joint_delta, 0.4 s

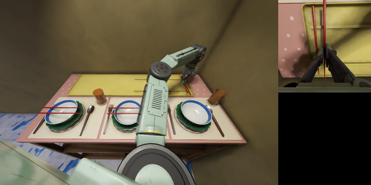R joints -16 100 99 51 -103 -90 -53, 894 -112 45, 0 0 -100, -32 95 0, 5. Torso joints 585. Base. Head 20 47. Camera 231 27 534, 64 23 -73, 34 -94 0

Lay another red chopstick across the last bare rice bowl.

R404562441731467481586495 B500500500 E499500
